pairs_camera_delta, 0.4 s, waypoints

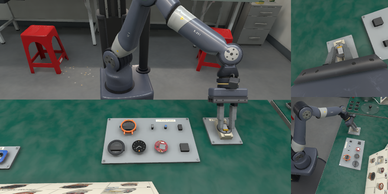R 266 91 608, -1 100 7, -100 0 -5, 26. Camera 513, 4 -73 -68

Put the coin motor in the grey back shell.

position x=-13 y=-19 z=-18 rotation rx=+1.8 ry=+3.3 rz=+3.2 grip=-3
